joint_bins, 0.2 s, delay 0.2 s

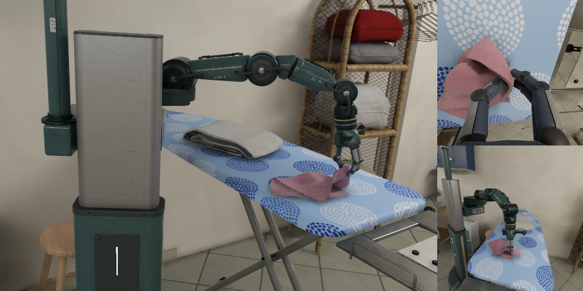R joints 74 27 72 37 -1 60 40, -8 -627 976, -5 -17 -98, -78 -61 15, 1, tips 0 -7 123, 10 7 123, -10 8 123. Torso joints 788. Camera -1167 -163 1385, 95 -8 -29, -6 -100 6

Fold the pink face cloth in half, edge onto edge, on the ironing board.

101 155 114 159 123 118 144 0 128 128 128 128 128 128 128 128 128 128
